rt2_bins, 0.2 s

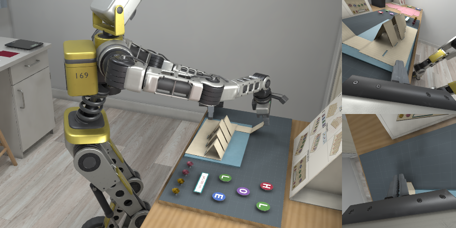R 659 -135 80, 35 15 -93, -48 -82 -31, 4. L 476 30 40, -31 -84 -44, -94 35 -1, 0. Base. Camera -120 -1441 817, 24 86 -44, 97 -26 3

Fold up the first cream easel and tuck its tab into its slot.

0 116 134 130 127 139 127 239 128 128 128 128 128 128 255 128 128 128
